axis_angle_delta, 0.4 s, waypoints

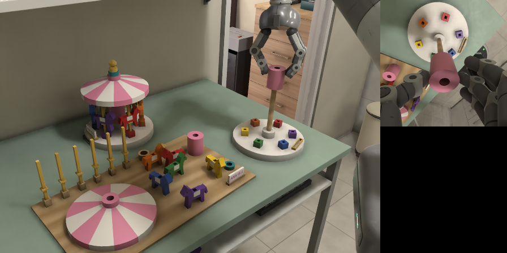R 374 -462 256, -9 18 -98, -100 0 9, 44, tips 0 -34 175, 30 42 178, 0 33 179, -30 42 178. Base. Camera 273 569 635, 29 -82 -50, -94 -34 1

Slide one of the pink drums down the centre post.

position: 0.0 -0.2 -6.1; rotation: 1.00 -0.02 0.00 10.7; gripper: 3.0; thumb: 0.0 0.4 -0.1; index: 0.0 0.0 0.0; middle: 0.0 -0.5 -0.1; ring: 0.0 0.0 0.0
base: 0.0 0.0 0.0
